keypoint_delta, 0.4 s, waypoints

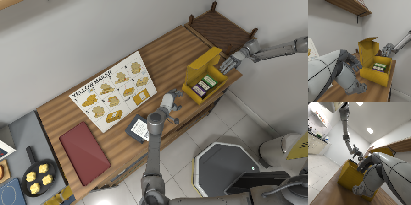R 416 853 611, -58 70 -41, -56 -71 -42, 49, tips 13 19 134, 25 83 136, 7 86 135, -11 84 132. L 105 790 382, 59 75 30, 1 36 -93, 48, tips 13 -19 134, 25 -83 135, 7 -82 135, -11 -83 131. Base. Camera 916, -4 90 43, 100 5 0

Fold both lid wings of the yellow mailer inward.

R497505498496493495511516507t500500500i499496499m499489500 L454488531543460520513474512t500500500m500500500 B500500500
